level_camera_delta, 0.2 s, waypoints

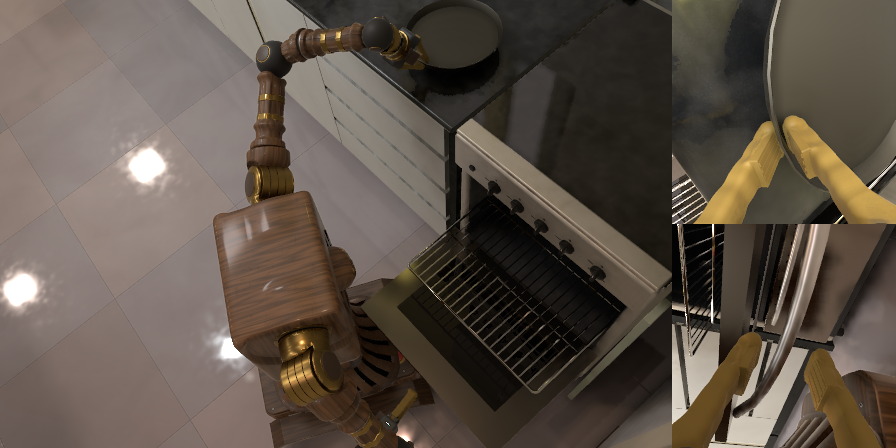R -92 1702 298, 65 7 76, -6 100 -4, 38. L 14 1111 1021, 44 84 33, 66 -55 51, 2. Camera 2039, -16 88 45, 98 18 0

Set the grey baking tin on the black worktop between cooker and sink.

R500500500499500501500 L501524501488500517498
